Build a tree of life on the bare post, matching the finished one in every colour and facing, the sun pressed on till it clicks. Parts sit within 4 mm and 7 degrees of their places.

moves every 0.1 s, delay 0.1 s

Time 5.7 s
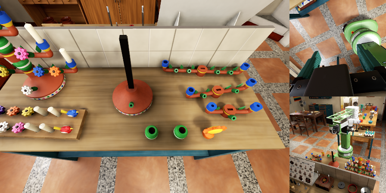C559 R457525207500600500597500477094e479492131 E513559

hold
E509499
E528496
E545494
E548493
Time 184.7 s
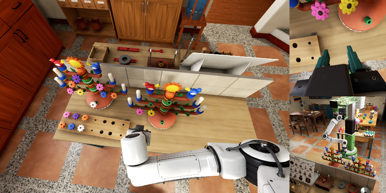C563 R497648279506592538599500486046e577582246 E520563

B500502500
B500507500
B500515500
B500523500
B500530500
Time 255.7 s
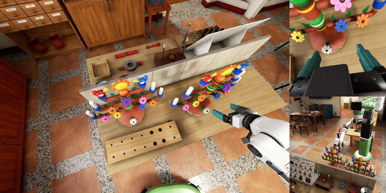C565 R602641299481576563596500529094e628567184 E494565

R510491472505497501500
R505494482503497501500
R502498491
hold
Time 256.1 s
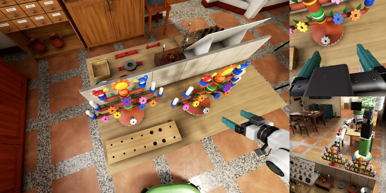C565 R607636288478572566595499532094e630556174 E494565

hold
hold
hold
hold
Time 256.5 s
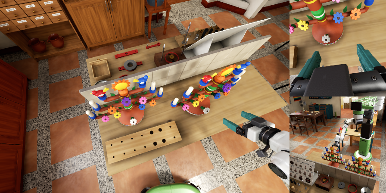C565 R607636288477571566594500533094e630555174 E494565

hold
hold
hold
hold
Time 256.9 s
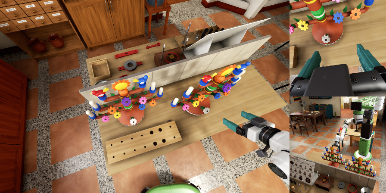C565 R607636288477571566594500533094e630555174 E494565

done
